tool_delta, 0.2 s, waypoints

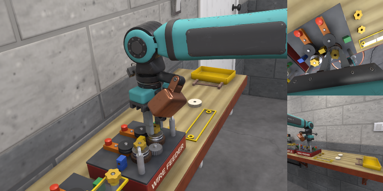R -5 370 601, 0 100 0, 68 0 73, 26. Camera 1350, -4 42 91, 100 9 0

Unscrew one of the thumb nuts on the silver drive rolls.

R500500500500500500514
